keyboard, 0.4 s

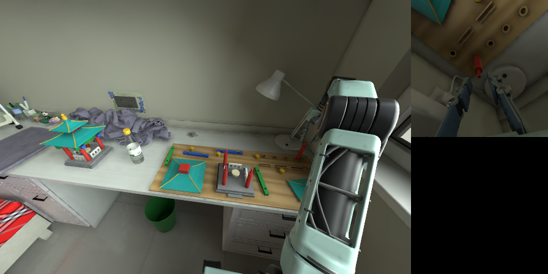R 528 425 560, 12 98 16, -78 0 63, 35. Base. Camera 589, 0 59 80, 100 0 0

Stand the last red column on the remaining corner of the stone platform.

> f50
